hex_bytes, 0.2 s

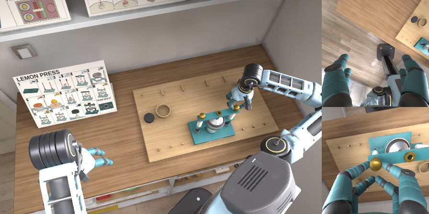R 337 954 512, 0 100 0, -99 0 -11, 21, tips 18 -18 131, 19 19 131, -19 6 128, -19 -7 128. L -201 660 138, 0 100 0, 72 0 69, 112, tips 19 66 131, 19 -66 131, -19 -66 131, -19 66 131. Base. Camera 2047, 0 89 46, 100 0 0

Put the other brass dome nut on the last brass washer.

80381680A7FF8096B2CC67FE7A98157FA87881B80082A8028007D6802800800800800800800000800800800800800800800800800800800800800800800
